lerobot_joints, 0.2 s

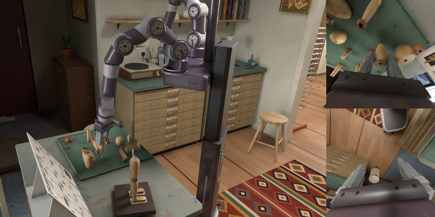R joints 20 5 32 123 0 19 -20, 306 -277 358, 0 0 -100, 0 100 0, 94. L joints 46 49 55 67 83 9 -133, 340 433 112, 20 -1 -98, 7 100 0, 38. Torso joints 976. Base. Camera -376 1427 799, 34 -86 -39, -92 -38 4
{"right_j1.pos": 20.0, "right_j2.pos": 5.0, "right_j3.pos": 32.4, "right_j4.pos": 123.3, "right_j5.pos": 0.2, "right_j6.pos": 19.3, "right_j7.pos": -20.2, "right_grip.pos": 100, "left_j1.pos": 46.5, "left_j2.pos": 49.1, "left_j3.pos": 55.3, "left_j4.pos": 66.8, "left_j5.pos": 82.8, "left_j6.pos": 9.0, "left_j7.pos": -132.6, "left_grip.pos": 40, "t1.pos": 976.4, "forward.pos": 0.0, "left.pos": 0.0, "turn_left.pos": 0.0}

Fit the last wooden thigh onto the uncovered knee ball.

{"right_j1.pos": 20.0, "right_j2.pos": 5.0, "right_j3.pos": 32.4, "right_j4.pos": 123.3, "right_j5.pos": 0.3, "right_j6.pos": 19.3, "right_j7.pos": -20.3, "right_grip.pos": 100, "left_j1.pos": 46.5, "left_j2.pos": 49.0, "left_j3.pos": 55.1, "left_j4.pos": 67.2, "left_j5.pos": 82.7, "left_j6.pos": 9.0, "left_j7.pos": -132.5, "left_grip.pos": 35, "t1.pos": 976.4, "forward.pos": 0.0, "left.pos": 0.0, "turn_left.pos": 0.0}
